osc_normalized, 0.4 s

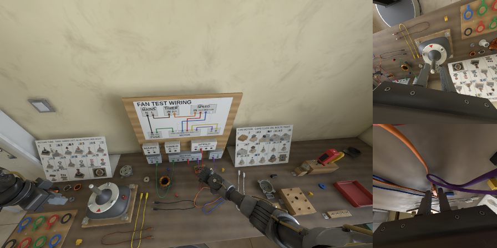R 427 -257 20, -11 -57 -82, 98 -19 0, 18. L 326 449 352, 17 -10 -98, 47 88 -1, 28. Base. Camera 134 -6 864, 74 -6 -67, -7 -100 0

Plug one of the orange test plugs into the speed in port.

[0.002, 0.001, -0.017, 0.000, 0.000, 0.000, 1.00, 0.000, 0.000, 0.000, 0.000, 0.000, 0.000, 0.50, 0.000, 0.000, 0.000]
